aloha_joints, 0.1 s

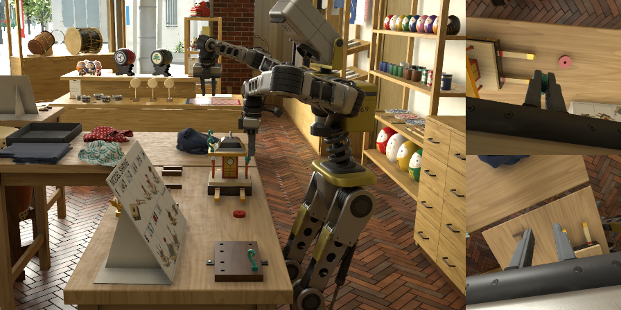R joints 127 70 -108 102 -85 116 -42, 377 -416 328, -9 -25 -97, -94 34 0, 30. L joints 109 33 -104 126 -80 78 71, 319 85 199, 0 1 -100, 32 95 1, 8. Torso joints 433. Base. Camera 769 1826 640, -21 -95 -24, -98 21 2
[1.896, 0.569, -1.823, 2.196, -1.393, 1.361, 1.242, 0.07, 2.218, 1.222, -1.887, 1.777, -1.477, 2.019, -0.728, 0.27, 0.433, 0.000, 0.000, 0.000]

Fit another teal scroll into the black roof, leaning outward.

[1.897, 0.393, -1.760, 2.130, -1.345, 1.361, 1.087, 0.00, 2.215, 1.224, -1.889, 1.780, -1.479, 2.015, -0.727, 0.27, 0.435, 0.000, 0.000, 0.000]
